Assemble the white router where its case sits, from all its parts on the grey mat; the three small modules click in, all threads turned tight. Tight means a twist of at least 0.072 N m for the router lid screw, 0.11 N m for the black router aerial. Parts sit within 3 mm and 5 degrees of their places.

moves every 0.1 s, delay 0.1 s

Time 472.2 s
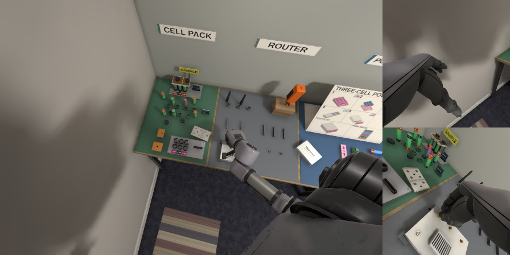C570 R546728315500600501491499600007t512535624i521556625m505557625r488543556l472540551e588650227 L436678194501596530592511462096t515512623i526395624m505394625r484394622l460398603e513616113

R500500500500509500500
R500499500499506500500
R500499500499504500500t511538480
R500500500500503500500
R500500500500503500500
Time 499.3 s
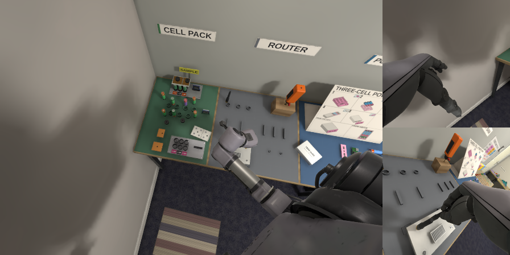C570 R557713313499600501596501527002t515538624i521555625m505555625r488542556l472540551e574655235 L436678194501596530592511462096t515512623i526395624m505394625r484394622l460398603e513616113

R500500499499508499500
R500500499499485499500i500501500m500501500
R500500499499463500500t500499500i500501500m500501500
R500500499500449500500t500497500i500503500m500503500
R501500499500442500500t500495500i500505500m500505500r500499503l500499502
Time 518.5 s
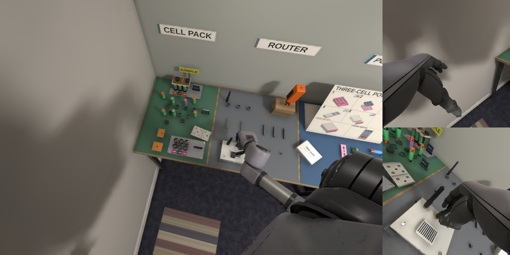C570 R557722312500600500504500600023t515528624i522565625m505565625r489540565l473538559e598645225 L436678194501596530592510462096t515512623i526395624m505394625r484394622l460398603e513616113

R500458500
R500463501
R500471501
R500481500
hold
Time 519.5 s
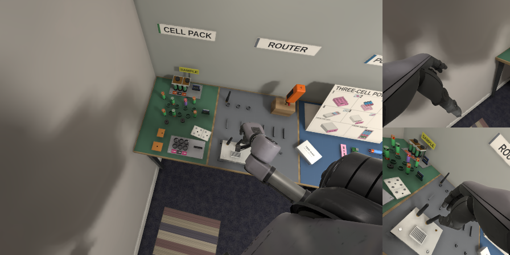C570 R557702314500600500504500600023t515527624i522566626m505566625r489540566l473538559e606640225 L436678194501596530592510462096t515512623i526395624m505394625r484394622l460398603e513616113

R496501544500496499500
R495504549500496500500
R495505550500496500500
R496505550500496500500
R495506551501496500500
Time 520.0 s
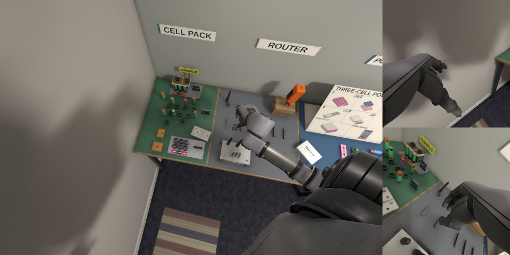C570 R555704337500600499498501600024t514527624i522566626m505566625r489540566l473538559e607643247 L436678194501595530592511462096t515512623i526395624m505394625r484394622l460398603e513616113

R495505551501496500500
R495505550500496500500
R495505550500496500500
R495506550501497500500
R495506549501497500500
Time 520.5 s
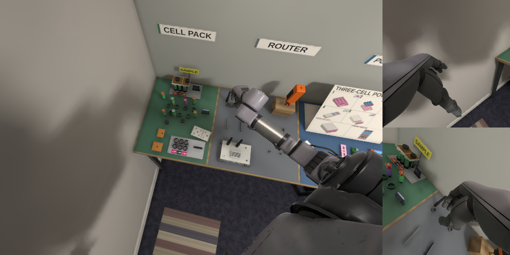C570 R553707364500600499490501600024t514527624i522566626m505566625r489540566l473538559e599645268 L436678194501595530592511462096t515512623i526395624m505394625r484394622l460398603e513616113

R495507547501496500500
R496508536
R497509524500498500500
R499507510
R500502504
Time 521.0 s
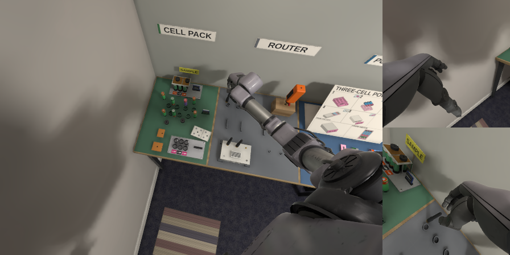C570 R551711382500600499485501599024t514527624i522566626m505566625r489540566l473538559e585646283 L436678194501596530592511462096t515512623i526395624m505394625r484394622l460398603e513616113

hold
hold
R500508499
R500518499
R500529499501500500500
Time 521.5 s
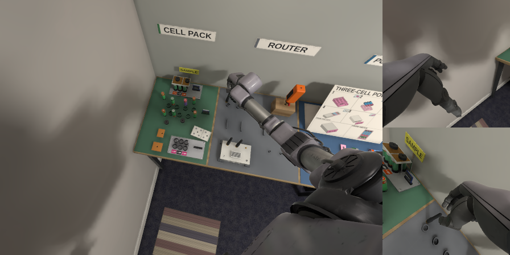C570 R551713382500600499485501599024t514527624i522566626m505566625r489540566l473538559e584646284 L436678194501596530592511462096t515512623i526395624m505394625r484394622l460398603e513616113

R499534500
R500537500
R500535500
R500528500
R500521500
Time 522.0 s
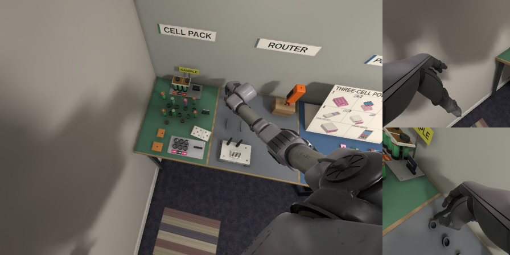C570 R551730382500600500485500599024t514527624i522566626m505566625r489540566l473538559e573648286 L436678194501596530592511462096t515512623i526395624m505394625r484394622l460398603e513616113

R500515500
R500510500
R500505500
hold
hold
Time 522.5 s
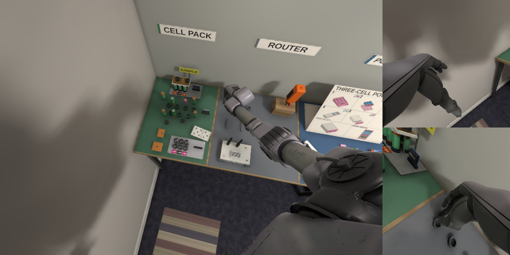C570 R551736382500600500485500599024t514527624i522566626m505566625r489540566l473538559e567647289 L436678194501596530592511462096t515512623i526395624m505394625r484394622l460398603e513616113

Rt501502500i500497500m500499500
Rt501506500i499494500m500495500
hold
Rt500505500i499494500m500495500
Rt500504500i499494500m500495500
Rt500504500m500495500
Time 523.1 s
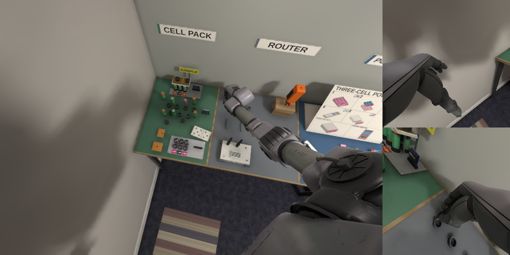C570 R551736382500600500485500599012t515533625i522559626m505560625r489540566l473538559e567647289 L436678194501596530592511462096t515512623i526395624m505394625r484394622l460398603e513616113

Rt500504499i500497499m500499500
Rt501514495i499494497m500496497r500500498l500500498
Rt502522491i499490495m500492495r500500497
Rt503522491i499488495m500490495r500500497l500500497
Rt503522491i499487495m500489495r500500497
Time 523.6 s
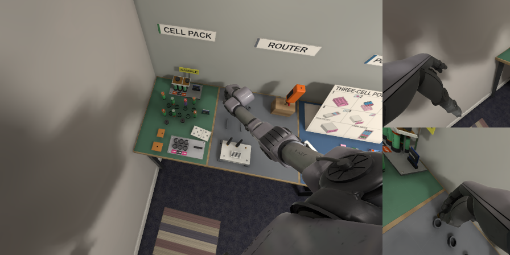C570 R551736382500600500485500599007t515536624i521558625m505559625r489540564l473538558e567647289 L436678194501596530592511462096t515512623i526395624m505394625r484394622l460398603e513616113

R500500500r500500497l500500498
Rr500500497l500500498
Rt503522491r500500497l500500498
hold
Rr500501498l500501498
R501500501
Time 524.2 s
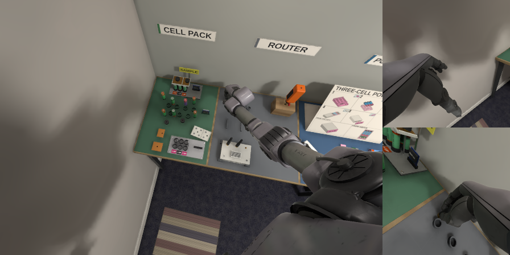C570 R551736382500600500485500599007t515536624i521557625m505559625r489540558l473538554e567647289 L436678194501596530592511462096t515512623i526395624m505394625r484394622l460398603e513616113

hold
Rr500501499l500501498
hold
hold
R501492495r500501499l500501499
R503485487500499499500
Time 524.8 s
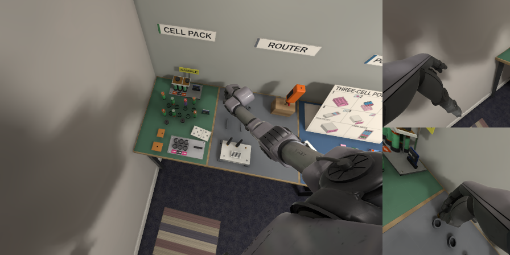C570 R551736383500600500485500599007t515536624i521557625m505559625r488542557l472539551e567647289 L436678194501596530592511462096t515512623i526395624m505394625r484394622l460398603e513616113

R508484471500496499500
R511488459501493500500t503524489i499485494m500488494
R512492451501491500500
R513493448501490499500
R513494448500490500500t503524490
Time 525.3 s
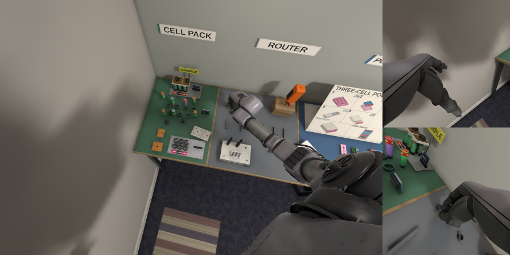C570 R556729365501600502476498597007t515536623i521557625m505559625r488543556l472540550e586650273 L436678194501596530592510462096t515512623i526395624m505394625r484394622l460398603e513616113

R513495449500491500500
R513496450500491500500
R513496449501491500500
R513495449501491500500
R513495449501491500500
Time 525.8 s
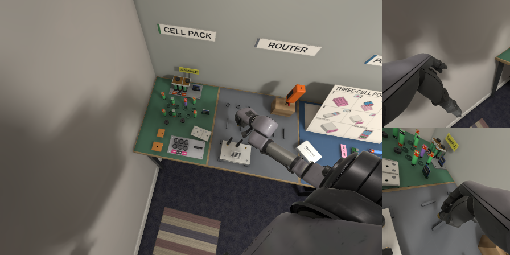C570 R562726339502600504460497592007t515536623i521557625m505559625r488543556l472540550e605644253 L436678194501596530592510462096t515512623i526395624m505394625r484394622l460398603e513616113

R513496449500491500500
R512496451500491500500
R510497457500492500500
R509500465500494500500
R506503476500496500500
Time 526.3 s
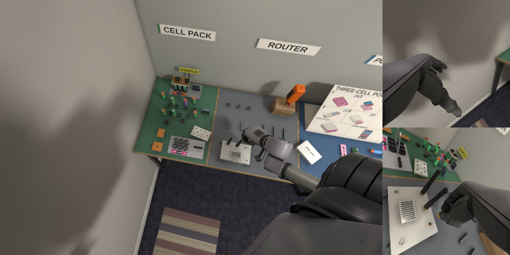C570 R568724315502600505447497585007t515536623i521557625m505559625r488543556l472540550e617634236 L436678194501596530592510462096t515512623i526395624m505394625r484394622l460398603e513616113

R504505486
R501504495
hold
R500501500
hold
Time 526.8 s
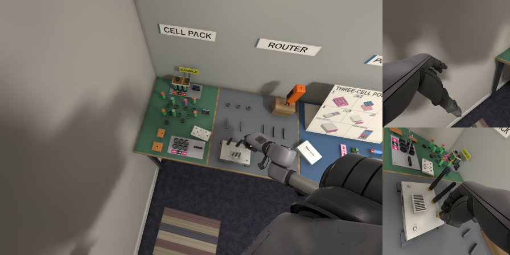C570 R569725309502600506445496583007t515536623i521557625m505559625r488543556l472540550e618632232 L436678194501596530592511462096t515512623i526395624m505394625r484394622l460398603e513616113

hold
R500502501500499501500
R500504501499499502500
R501504501
R500503500
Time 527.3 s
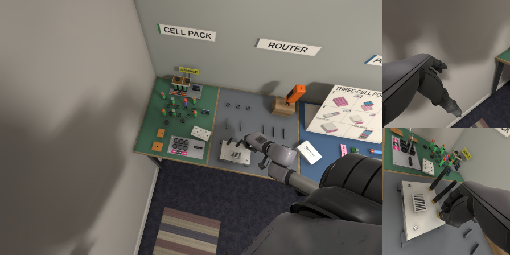C570 R569727309500600505444496583007t515536623i521557625m505559625r488543556l472540550e618632232 L436678194501596530592511462096t515512623i526395624m505394625r484394622l460398603e513616113

R500503499
R500503499
R500503500
R500503500
R500502500
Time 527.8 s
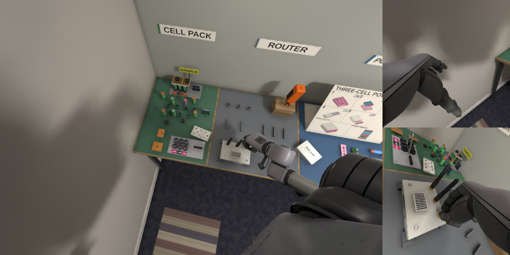C570 R569728309500600505444496583007t515536624i521557625m505559625r488543556l472540550e617633232 L436678194501596530592510462096t515512623i526395624m505394625r484394622l460398603e513616113

hold
hold
R501501502498500500500t503520492i499488495m500490495
R501500502495501500500t502517494i499490496m500491496
R501500502496509500500t502515495i499491497m500492497
R500501501498519500500t502514495m500493497
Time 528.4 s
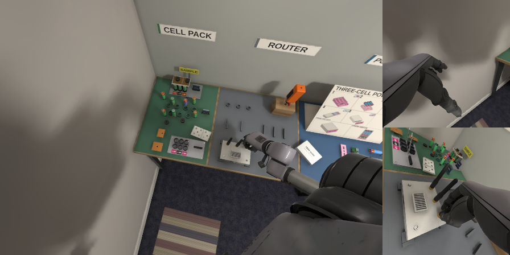C570 R569728310500600501445499584007t515535624i521557625m505558624r488543556l472540550e618633234 L436678194501596530592511462096t515512623i526395624m505394625r484394622l460398603e513616113

R500501499499531500500t502513495i499492497m500494497
R500501500500540500500t502512496i499493497
R500501500500547500500
R500501500500550500500t501511497m500495498
R500501500500551499500i499493498
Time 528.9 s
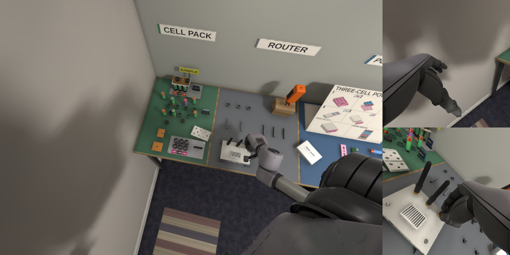C570 R569728310499600500507500600008t515535624i521557625m505558624r488543556l472540550e609639227 L436678194501596530592511462096t515512623i526395624m505394625r484394622l460398603e513616113

R500501500500550499500
R501501499500551499500i500494498
R501501499500549500500
R500501499499543499500
R500501500499530499500t501510497i500495498m500496498
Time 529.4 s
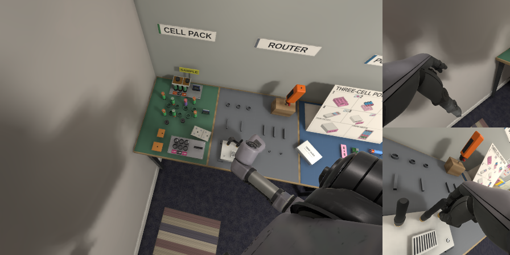C570 R569728310499600501581500558008t515535624i521557625m505558624r488543556l472540550e589650228 L436678194501596530592511462096t515512623i526395624m505394625r484394622l460398603e513616113

R500501499499517499500t501504499i500498499m500498499
Rt500499500i500500501m500499500
Ri500501500m500501500
R500501500500500500500t500499500
Rt500499500m500501500
Rt500498500i500502500m500502500
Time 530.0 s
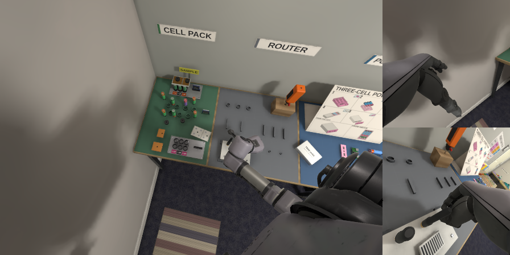C570 R569728310500600500592500539012t515533624i521559625m505560624r488543556l472540550e584653233 L436678194501596530592511462096t515512623i526395624m505394625r484394622l460398603e513616113

Rt500495500i500505500m500505500
Rt500497500
Ri500504500m500502500r500499502l500499501
R500499500r500499505l500499504
R500493500500498500500r500499505l500499505
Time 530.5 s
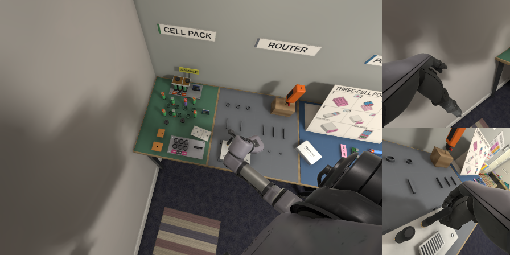C570 R569728310500600500592500539020t515529624i522564625m505564625r488542557l472540551e584653233 L436678194501596530592511462096t515512623i526395624m505394625r484394622l460398603e513616113

R500484500500495500500m500500501r500499506l500499505
R500475500500492500500r500499505l500499504
R501469500500490500500r500499504l500499504
R501470500500491500500
R500476500500492500500t500501500m500499500
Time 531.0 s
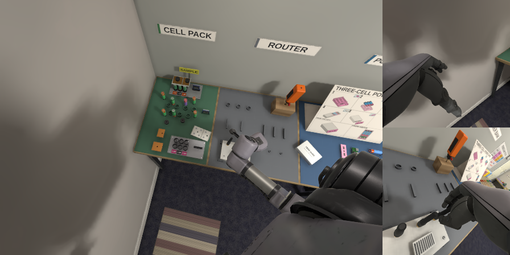C570 R569717310500600500587500550021t515529624i522564625m505564625r489540565l473538559e588650230 L436678194501596530592510462096t515512623i526395624m505394625r484394622l460398603e513616113

R499487500500487500500i500499500
R500495500500480500500t500504499i500498500m500497499
R501500499500466500500t499500500i500500501m500499500
R500500499500454500500t500502500i500498500m500498500
R501500499500446500500t500503499m500498499
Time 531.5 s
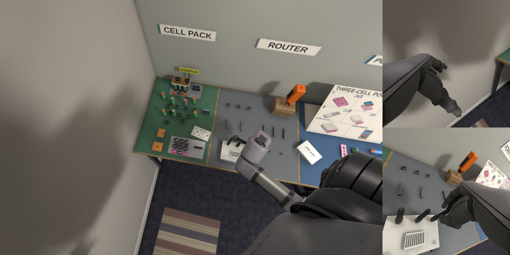C570 R569712310500600500561500580017t515531624i522564626m505562625r489540566l473538559e596646225 L436678194501596530592511462096t515512623i526395624m505394625r484394622l460398603e513616113

R501500500500445501500t500499500m500499500
R500500500500444501500t500499500
R500500499500443501500t500504499i500497499m500498499r500500499l500500499
R500500499500447501500t501510498i500495499m500495498r500500497l500500497
R501500500500450501500t501511497i500495498m500495498
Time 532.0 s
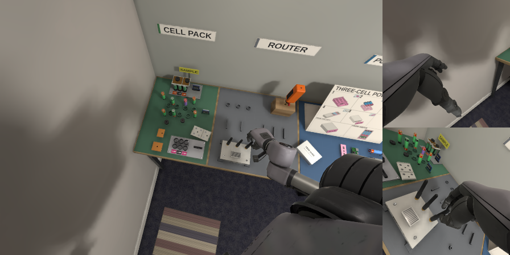C570 R569713310501600500468500595011t515534623i522560625m505560624r489540565l473538559e622628230 L436678194501596530592510462096t515512623i526395624m505394625r484394622l460398603e513616113

R501500501500455501500i500496499r500500497l500500498
R501499501500460501500t499493502i500504501m500504502r500500503l500500503
R500499501499463500500t499491503i500505502m500505502
R501500501499465500500t498490503m500505502
R500500501500465500500t500497501m500501501
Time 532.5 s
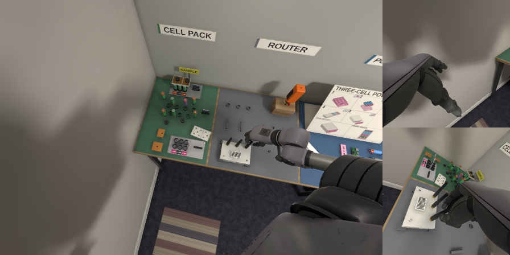C570 R569712310500600500413500549014t515532624i522562625m505561625r489540566l473538559e634614252 L436678194501596530592510462096t515512623i526395624m505394625r484394622l460398603e513616113

R501500501500466500500t500501500i500499500
R500500500499466499500m500499499
R500500500499460499500
R499499500499453500500
R499498500499448500500
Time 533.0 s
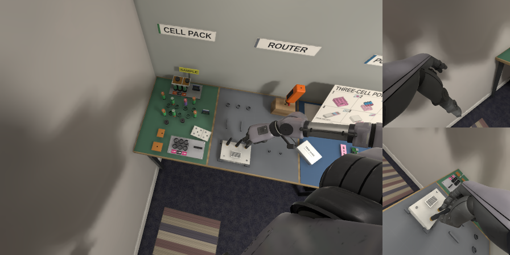C570 R570713310501600501401501485015t515532625i522561626m505561625r489540566l473538560e634605276 L436678194501596530592511462096t515512623i526395624m505394625r484394622l460398603e513616113

R500499500499445500500
R501500501499444499500
R500500501499445499500t500502500i500498500
R500500501499453499500t500506500i500495500m500497501
R500500501499465498500t500506500i499494500m500496501
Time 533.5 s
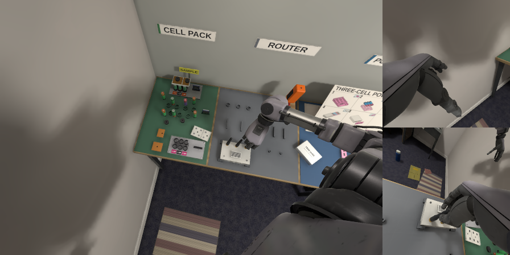C570 R569712310498600501455500411013t515533625i522560626m505561625r489540566l473538560e622624277 L436678194501596529592511462096t515512623i526395624m505394625r484394622l460398603e513616113

R501500501499479498500t500502499i499494499m500495500
Ri499494499m500494499
Ri500498499m500494499
Rm500495500
Rt500505499i500498499m500500499
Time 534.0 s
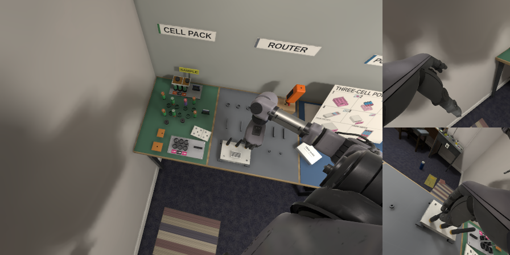C570 R569712310499600500479500402005t515534624i521554625m505554625r489540566l473538560e613633275 L436678194501596530592511462096t515512623i526395624m505394625r484394622l460398603e513616113

R501500500500507499500t501509498i500496499m500499499r500500498l500500498
R501500500500518499500m500498498r500500497
R501500500501533500500t501509497i500495498m500496498r500500497l500500497
R500500499501548500500t501510497i500495498r500500497
R501500499500557501500t502511496i500494498m500495497r500500497l500500498
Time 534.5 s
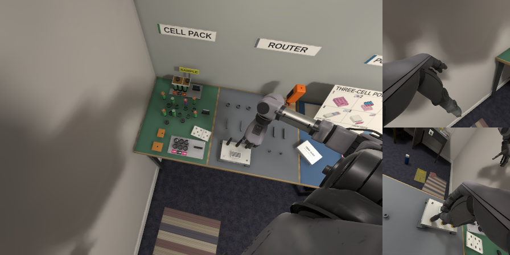C570 R570713310500600501449501414003t515536624i521553625m505555625r489540563l473538557e619627276 L436678194501595530592510462096t515512623i526395624m505394625r484394622l460398603e513616113

R500500500500559501500t502512496m500494497r500500497l500500498
R500500500500554501500r500500497l500500498
R500500499500550501500r500501497l500500498
R500500500500546500500r500501497l500501498
R500500500501540500500l500501498
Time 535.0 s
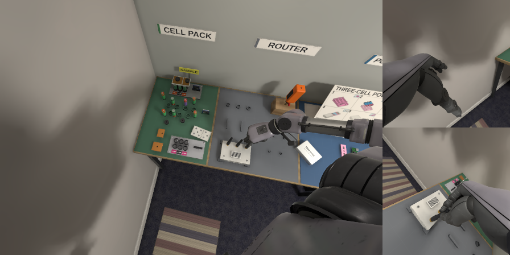C570 R570713310501600500400501491002t515537624i521553625m505554625r488541558l473538554e633605278 L436678194501595530592510462096t515512623i526395624m505394625r484394622l460398603e513616113

R499500499501537501500
R500500498501536501500i499493497r500501499l500501498
R499500499501536501500
R499500499501536500500
R499500500501537500500
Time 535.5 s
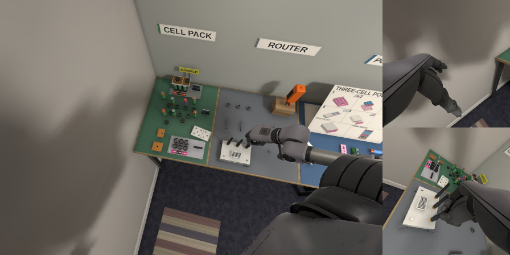C570 R569712310500600499415500553002t514537624i521553625m505554625r488542556l472540551e635612256 L436678194501596530592511462096t515512623i526395624m505394625r484394622l460398603e513616113

R500500500501541500500
R500501500501548500500
R500501500501554500500
R499500501501557500500
R500500501500559499500
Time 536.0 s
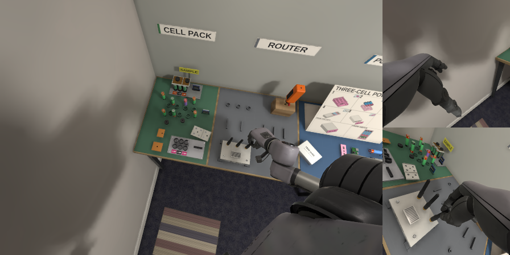C570 R569713310499600500480500598002t514537624i521553625m505554625r488542556l472540551e624626233 L436678194501596530592511462096t515512623i526395624m505394625r484394622l460398603e513616113

R500500501500560499500
R500500500500559499500
R500500500500559499500
R500500500500560499500
R500500500499560499500
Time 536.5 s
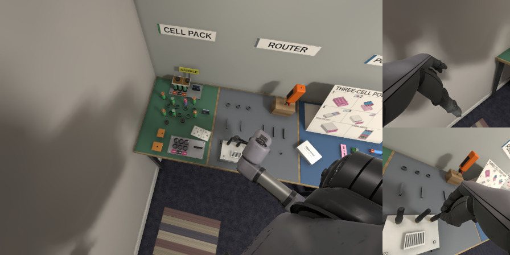C570 R569713310499600501574500567002t514537624i521553625m505554625r488542556l472540551e597645225 L436678194501596530592511462096t515512623i526395624m505394625r484394622l460398603e513616113

R500500500499556499500t502507498i500496499m500497499
R500500500499542499500t500501500i500499500m500499500
R500500499499525499500t500499500i500501500m500501500
R500500499499501499500
R500500499499478500500t500500499m500501499
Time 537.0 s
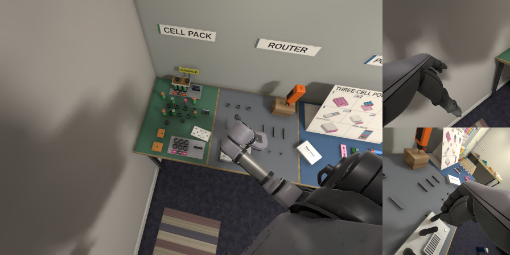C570 R569713310500600501600500501005t514535624i521554625m505556625r488542556l472540551e584653239 L436678194501595530592511462096t515512623i526395624m505394625r484394622l460398603e513616113

R500500499499458500500t500499500i500501500
R500500499500446500500t500496500i500504500m500504500
R500500499500440500500t500496500i500504499
R500500499500440500500t500498500i500502500
R500499500501441500500t500501500i500502500r500499502l500499501
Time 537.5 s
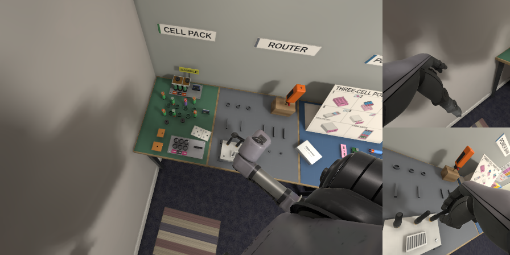C570 R569713310500600499568500574013t514531624i521558625m505560625r488542556l472540551e594647226 L436678194501596530592510462096t515512623i526395624m505394625r484394622l460398603e513616113

R500500499501440501500i500503500m500501500r500499505l500499504
R500500499500441501500m500501500r500499505l500499504
R500499499500440501500t501500500r500499506l500499505
R500499500500441501500r500499505l500499504
R501499499500445501500l500499504
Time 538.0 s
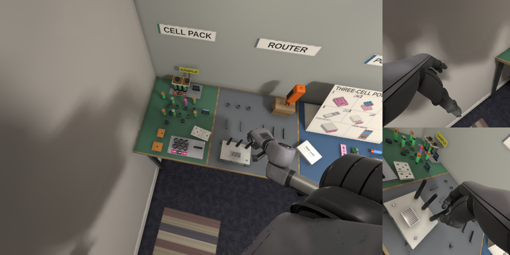C570 R569713310501600500472500596014t515533624i522561625m505561625r489540563l473538556e621629230 L436678194501595530592510462096t515512623i526395624m505394625r484394622l460398603e513616113

R500499500500452501500r500500502
R500499500500460501500
R500500501500464501500
R501500501499465500500
R500499501499465500500
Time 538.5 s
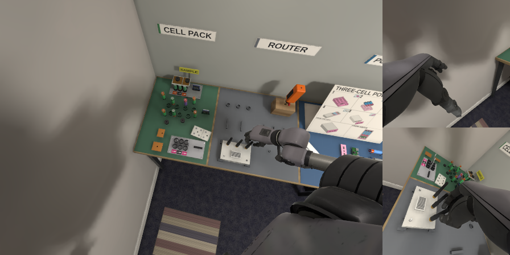C570 R570713310500600501413500549014t515532624i522561625m505561625r489540566l473537559e634614252 L436678194501596530592510462096t515512623i526395624m505394625r484394622l460398603e513616113

R500499500499465500500
R500500500500464500500
R500499500499461500500
R499498500499456500500
R499498501499451500500
